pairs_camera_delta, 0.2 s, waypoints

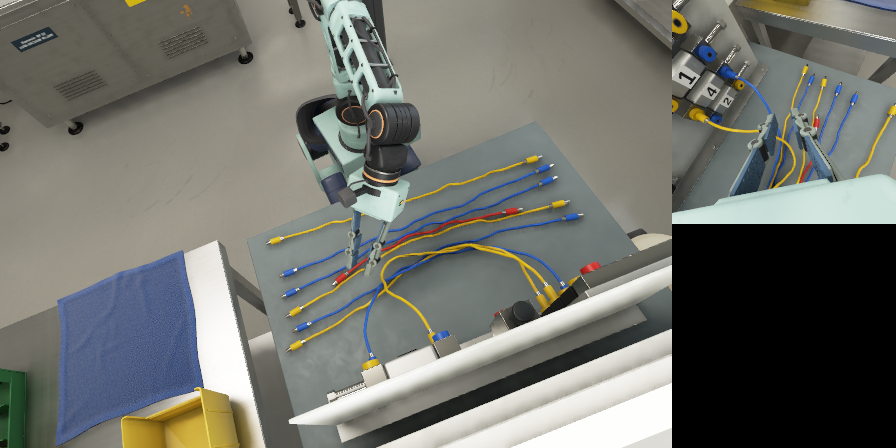R 50 74 817, -15 84 52, -86 -37 36, 25. Camera 934, -19 -43 -88

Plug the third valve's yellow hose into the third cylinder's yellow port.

position x=-42 y=+31 z=+2 rotation rx=+2.5 ry=+3.7 rz=+6.8
